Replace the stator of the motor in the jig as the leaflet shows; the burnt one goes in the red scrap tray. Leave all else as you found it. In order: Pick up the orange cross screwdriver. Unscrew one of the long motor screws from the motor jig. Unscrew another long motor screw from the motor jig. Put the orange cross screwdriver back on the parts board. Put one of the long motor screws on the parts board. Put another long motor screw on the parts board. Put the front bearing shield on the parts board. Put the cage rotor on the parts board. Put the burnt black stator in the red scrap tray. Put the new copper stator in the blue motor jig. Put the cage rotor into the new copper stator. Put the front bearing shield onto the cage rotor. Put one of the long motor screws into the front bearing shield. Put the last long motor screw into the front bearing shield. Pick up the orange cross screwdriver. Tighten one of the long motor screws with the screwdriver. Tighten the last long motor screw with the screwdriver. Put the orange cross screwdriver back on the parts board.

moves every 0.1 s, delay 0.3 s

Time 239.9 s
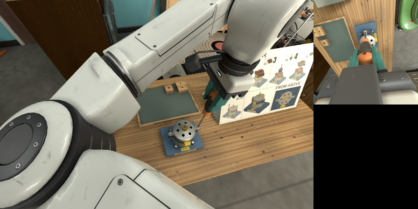C555 R538581306498600499532500405031e473539260 E488556

R502500499500441500500e499504499
R502499499500441500500e500496500
R501499500500441500500e499493499
R502499501500441500500
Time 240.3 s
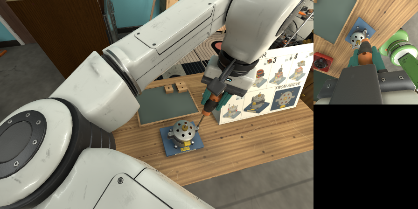C555 R538581305499600498593500463031e473540260 E488556

R502500500500441500500e500502499
R502500501500441500500
R501500501500444500500e498499498
R500503501500464500500
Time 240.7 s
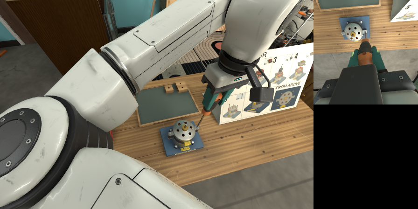C555 R539581305501600498584500555031e473539260 E488556

R500505500500486500500e497495497
hold
R500503500
hold
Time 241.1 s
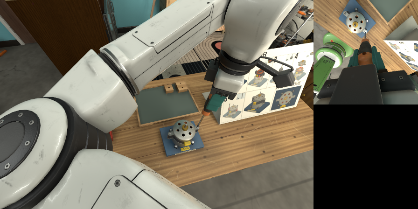C555 R540581306502600499536500593031e472538260 E488556

hold
hold
R500503499500524500500e502508501
R499503498500548500500
